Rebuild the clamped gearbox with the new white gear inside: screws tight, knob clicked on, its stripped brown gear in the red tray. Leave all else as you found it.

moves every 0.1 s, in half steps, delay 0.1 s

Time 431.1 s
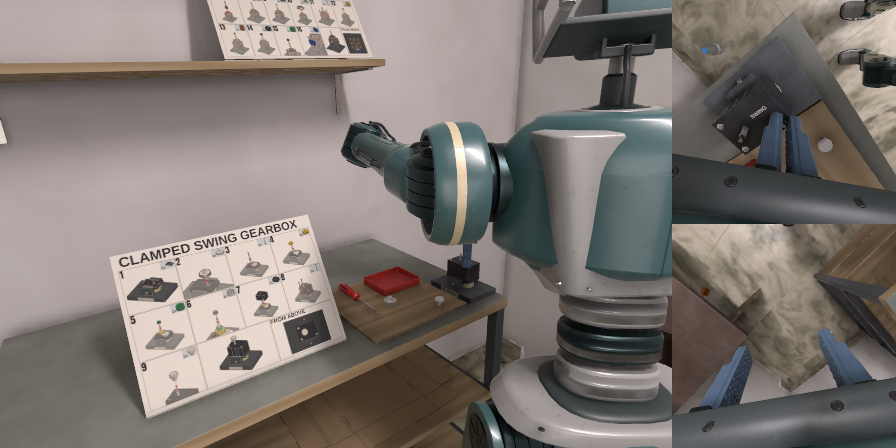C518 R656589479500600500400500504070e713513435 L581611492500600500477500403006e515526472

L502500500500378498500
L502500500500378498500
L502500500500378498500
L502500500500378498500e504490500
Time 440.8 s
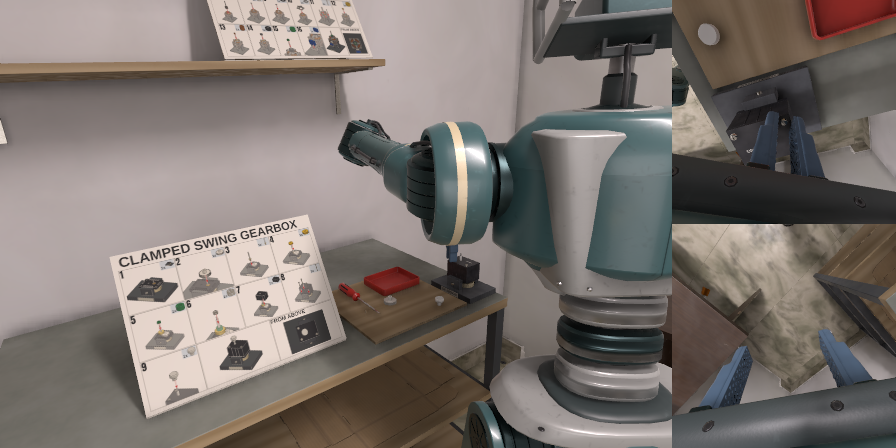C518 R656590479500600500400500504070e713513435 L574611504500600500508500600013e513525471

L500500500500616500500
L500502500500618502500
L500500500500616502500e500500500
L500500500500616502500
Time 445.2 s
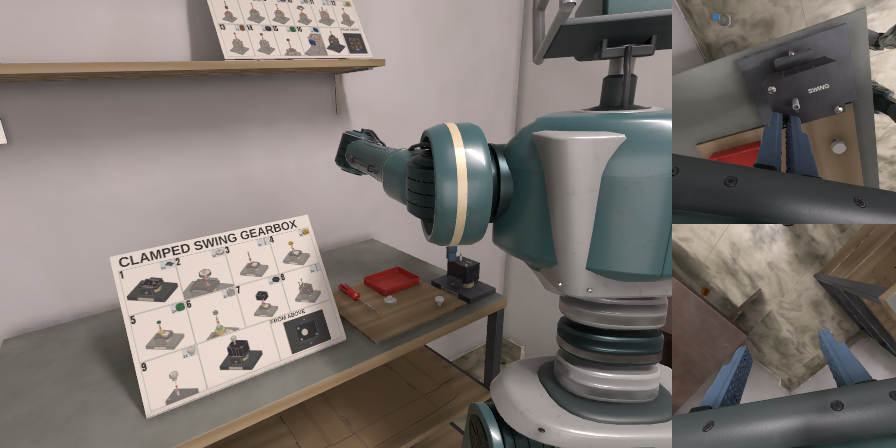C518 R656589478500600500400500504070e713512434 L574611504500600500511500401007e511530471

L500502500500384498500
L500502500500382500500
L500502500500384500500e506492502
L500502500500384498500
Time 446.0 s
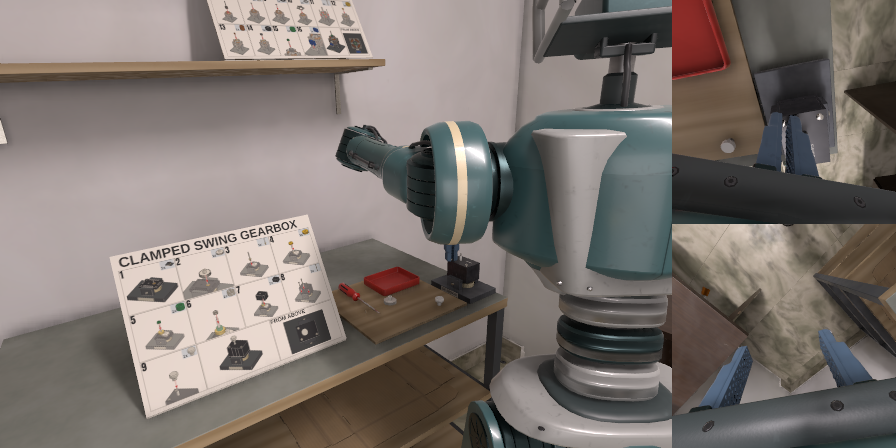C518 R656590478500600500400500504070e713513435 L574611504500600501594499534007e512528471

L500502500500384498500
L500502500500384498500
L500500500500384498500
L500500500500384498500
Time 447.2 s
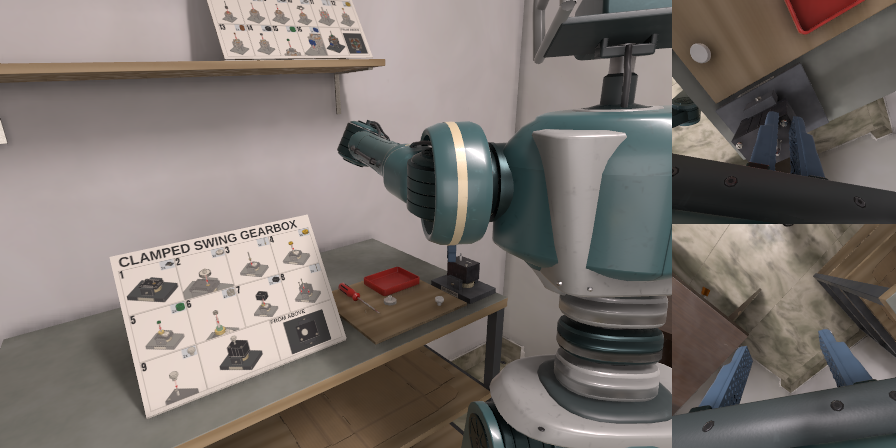C518 R656590478500600500400500504070e713513435 L574611504500600500529500596013e513526471

L500500500500618502500
L500500500500618500500
L500500502500618500500
L500502500500616500500e500500500
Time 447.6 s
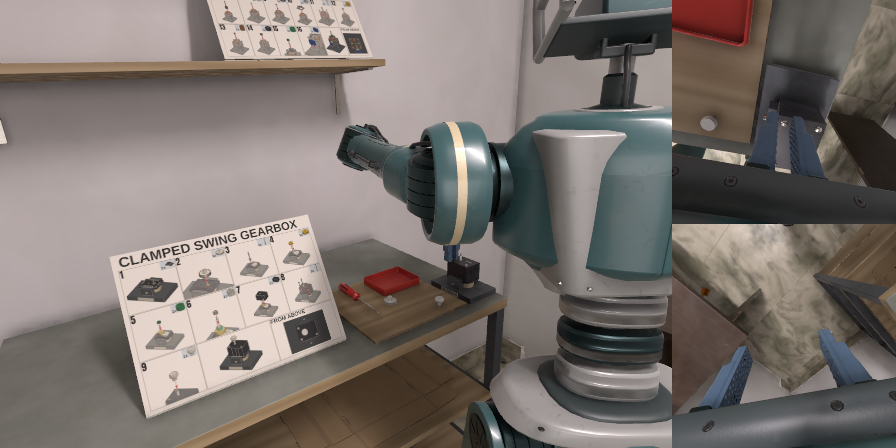C518 R656589479500600500400500504070e713513435 L574611504500600500591500541014e512528471

L502500500500616502500
L500500500500614502500
L500500500500618500500
L498500500500618500500
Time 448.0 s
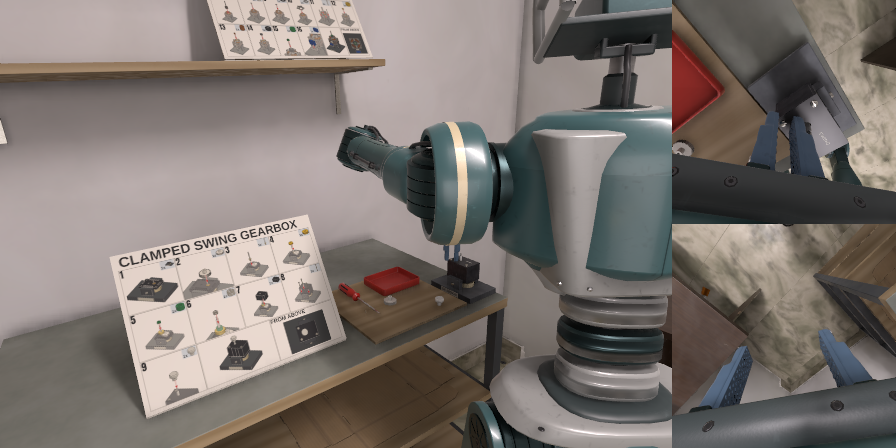C518 R656590479500600500400500504070e713513435 L574611504500600500591500460014e512528471

L500500500502616500500
L500500500502616502500e500498500
L500500500500616502500
L500502500500618502500
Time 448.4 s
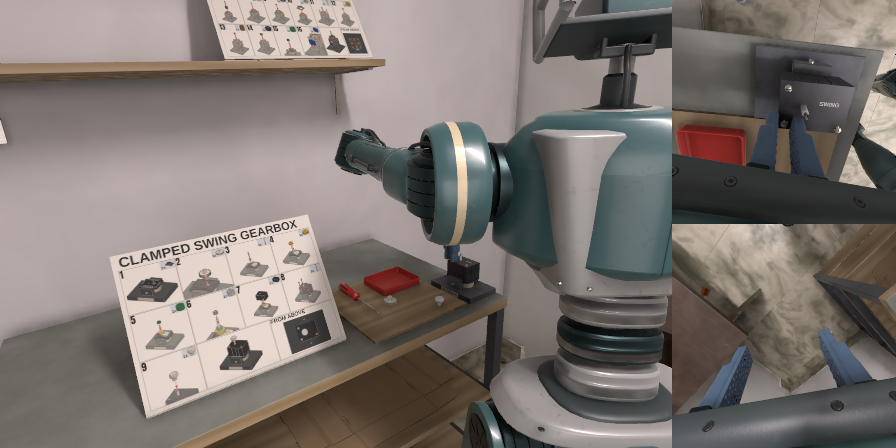C518 R656589479500600500400500504070e713513435 L574611504500600501530501405014e511529471

L500502500500616502500
L500502500500616502500
L500502500500616502500
L498502500500618502500
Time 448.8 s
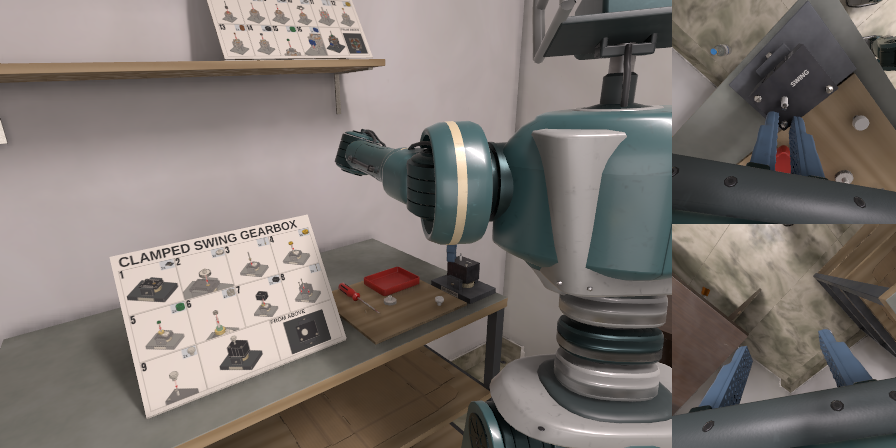C518 R656590478500600500400500504070e713513435 L574611504500600501440501420013e511531471

L498502500500618502500e500500500
L498502500500616502500
L498500500500616502500
L498500500498618502500
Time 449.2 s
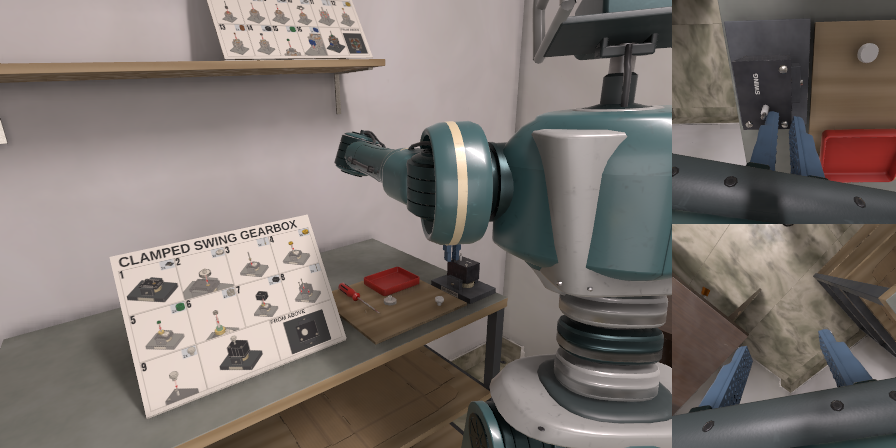C518 R656590478500600500400500504070e713513435 L574611504500600501400500492014e511531471

L500500500500618502500
L500500500500616502500e500500500
L500500500500608502500
L500502500500568500500
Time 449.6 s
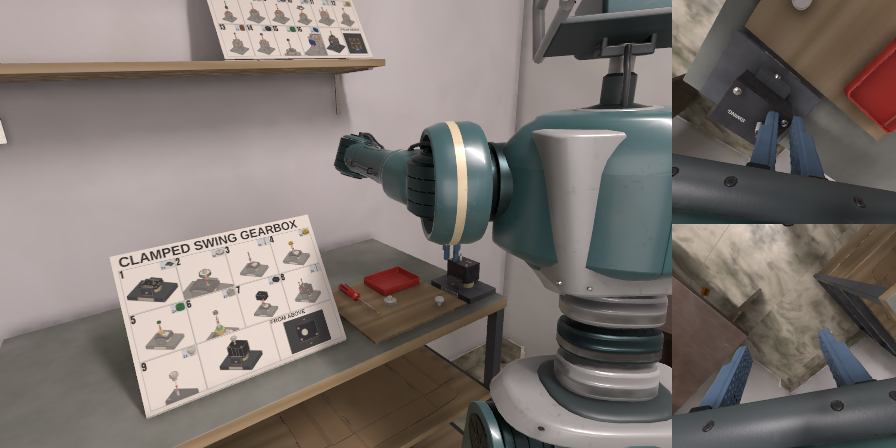C518 R656589479500600500400500504070e713512435 L574611504500600501429500570014e511532471

L502502500500526500500
hold
hold
L498500500500452500494
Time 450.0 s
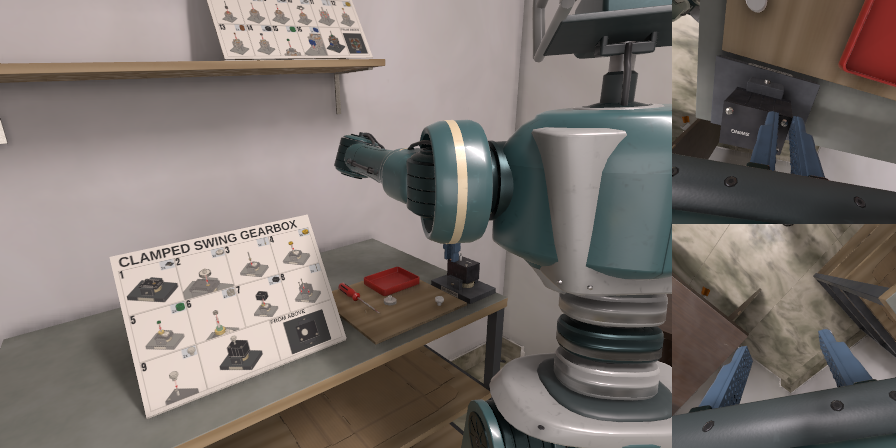C518 R656590479500600500400500504070e713512435 L574611504500600500445500583013e511532471

L498500500500406498500e500496500
L500502500500384498500
L500500500500384498497
L500500500500382498500e504496502
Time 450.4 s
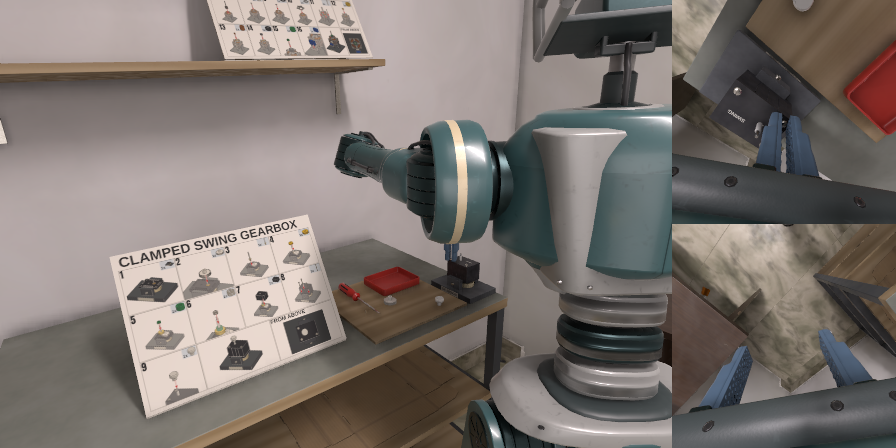C518 R656589478500600500400500504070e713512435 L574611504500600500406500534007e511531471

L500500502500382498500
L500500502500384500500
L500502502500382498500
L500502502500384498500e502492500
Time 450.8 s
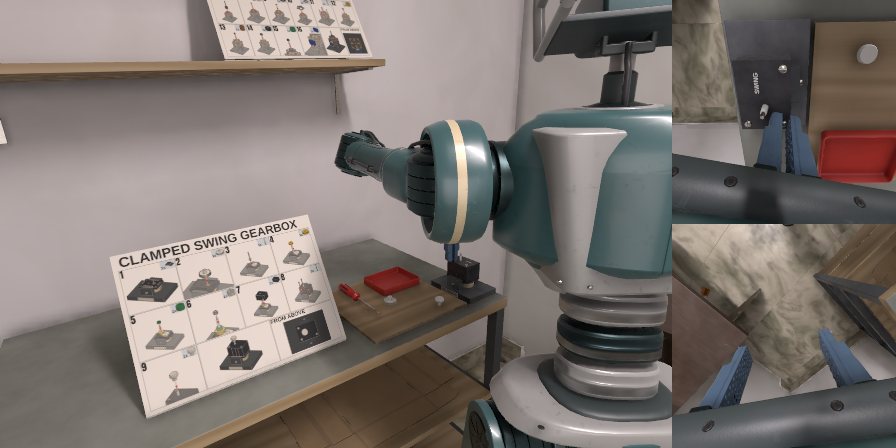C518 R656589478500600500400500504070e713512435 L574611504500600500413500452006e511531471

L500502500500382498500
L500502500500384500500
L500502500500384498500
L500502500500384498500
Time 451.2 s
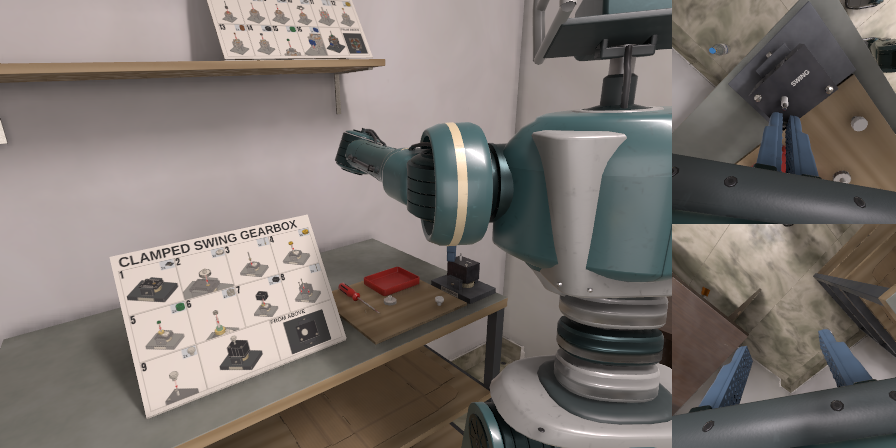C518 R656589478500600500400500504070e713513435 L574611504500600500479500402006e511530471

L500502500500384498500
L500502500500384500500
L500502500500384500500e502490500
L500502500500384500500
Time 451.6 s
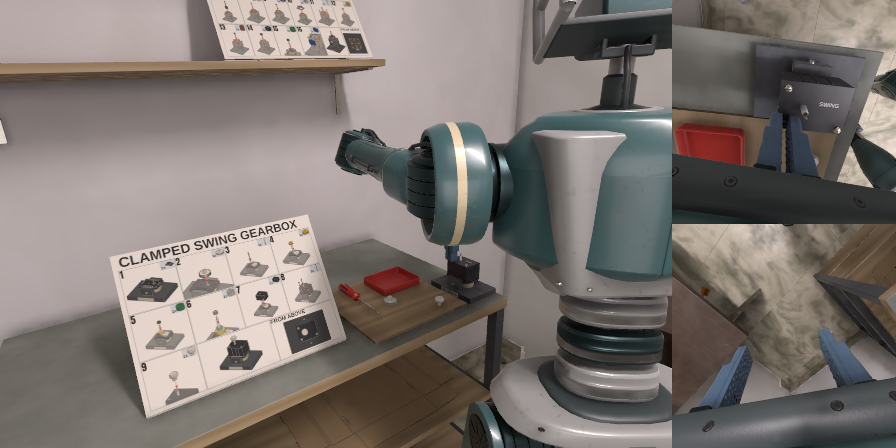C518 R656589478500600500400500504070e713513435 L574611504500600500559500419006e512529471

L500502500500382498500
L500502500500384498500
L500502500500384498500
L500502500500384500500e508488501
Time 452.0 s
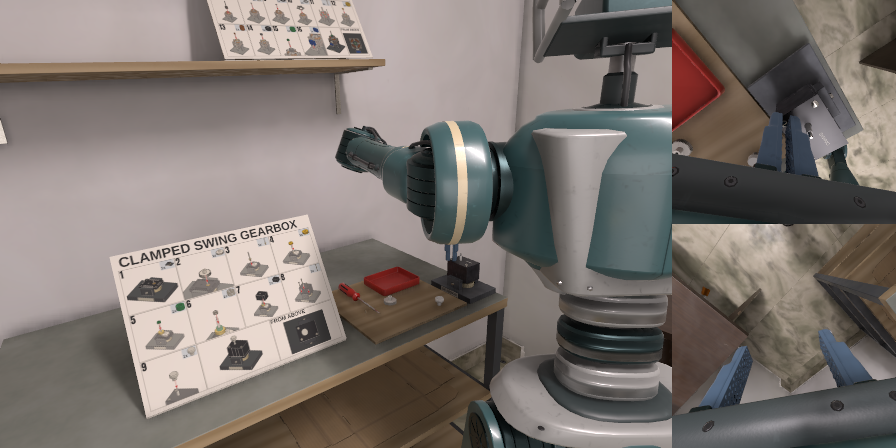C518 R656590478500600500400500504070e713512435 L574611504500600500600500492006e512529471

L500502500500386500500
L500502500500386498500
L500502500500382498500
L500502500500384498500
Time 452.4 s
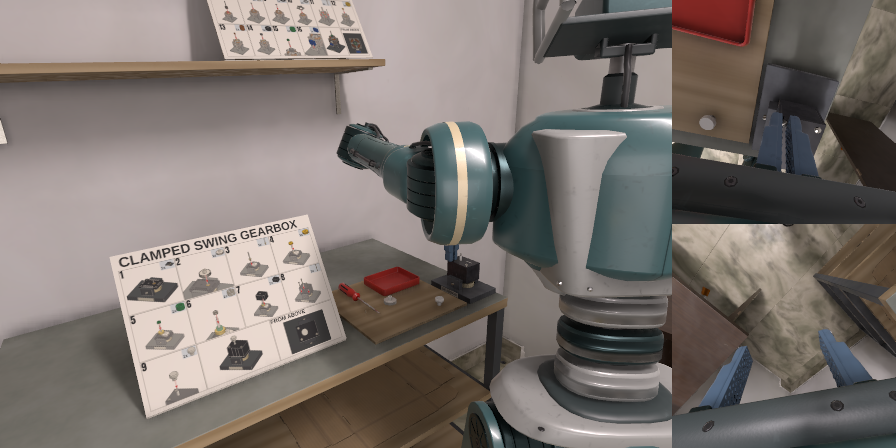C518 R656590478500600500400500504070e713513435 L574611504500600501573499569006e513527471

L500502500500384498500
L500502500500384498500
L502502500500390498500e508488501
L502502500500430500500
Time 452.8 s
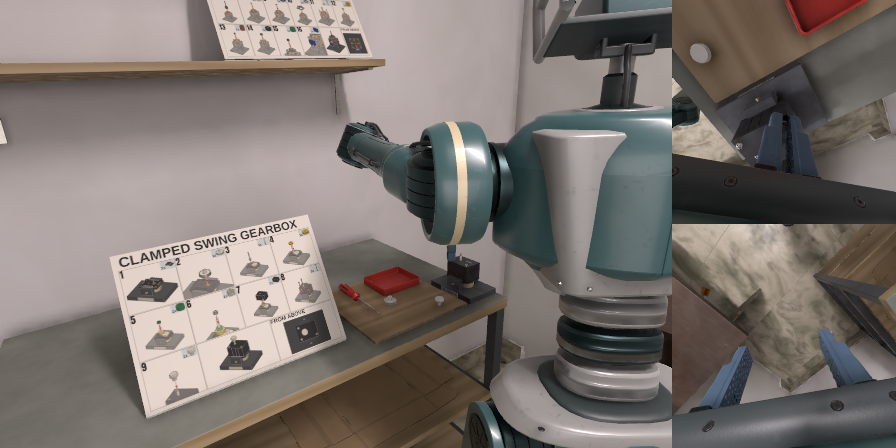C518 R656589478500600500400500504070e713513435 L574611504500600501497499600006e513525471

L502502500500480500507
L500502500500542500500
L500502500500590500500
L498500500500614502500
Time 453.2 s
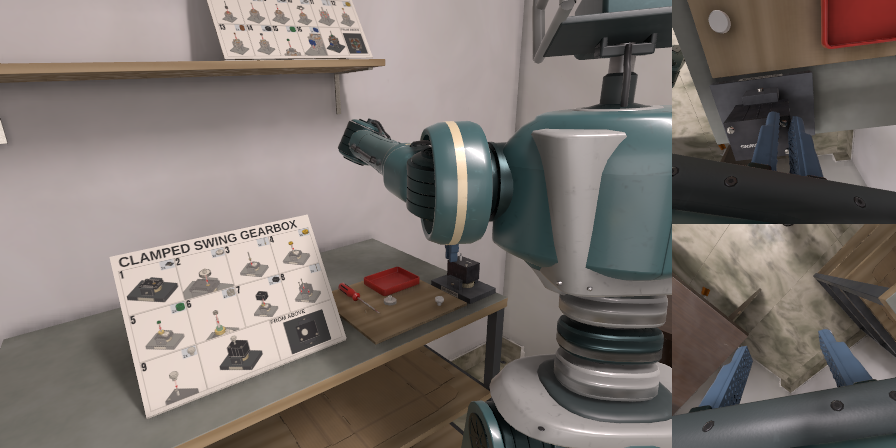C518 R656590479500600500400500504070e713513435 L574611504500600501498499600013e513525471

L498500500500616502500
L500502502500618502500
L500500500500618502500
L498500500500618502500
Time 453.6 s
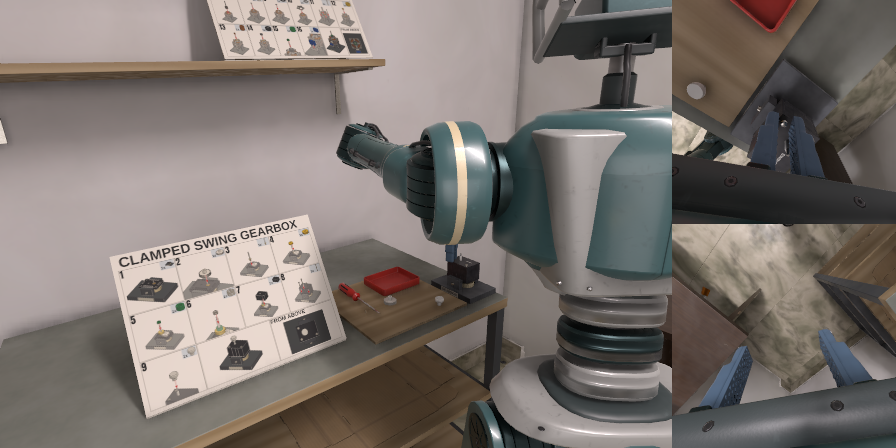C518 R656589478500600500400500504070e713513435 L574611504500600501573500568013e512527471

L500500500500618500500e500500500
L500502500500618502500
L502500500500616502500
L500500500500616502500
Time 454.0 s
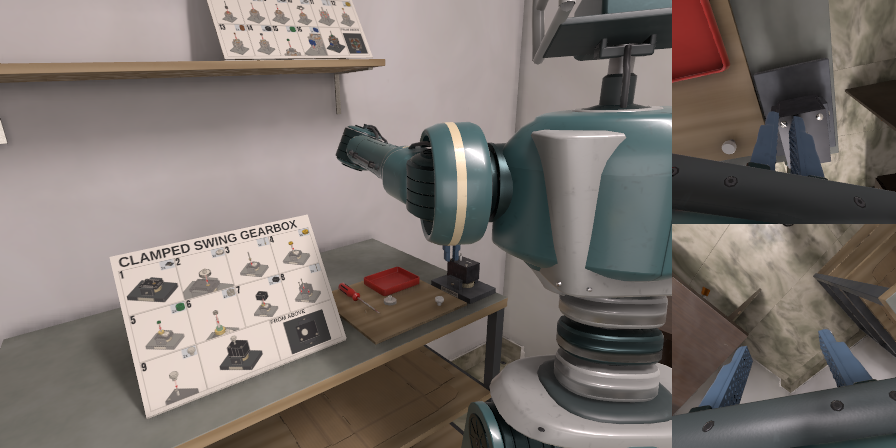C518 R656590478500600500400500504070e713513435 L574611504500600501599500490013e512528471

L500500500500616500500
L500500500500616500500
L500500500500616502500
L500500500500616502500e500500500
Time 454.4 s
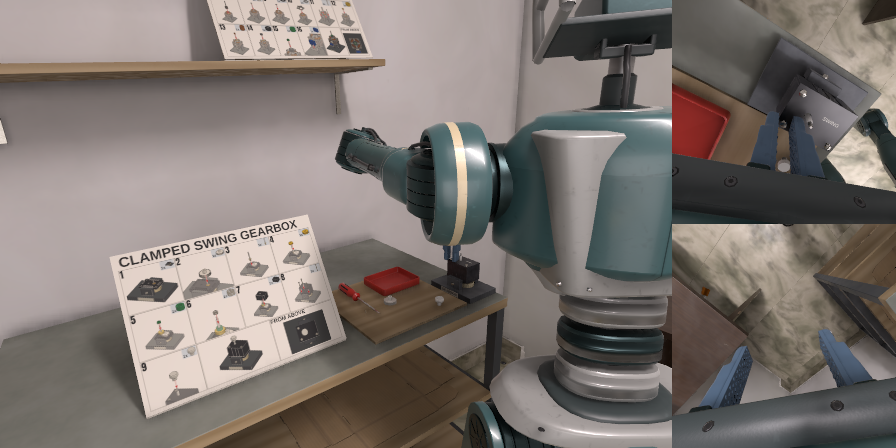C518 R656589479500600500400500504070e713513435 L574611504500600500566500425013e511529471

L500502500500616502500
L500500500500618500500
L500502500500616500500
L500502500500614502500
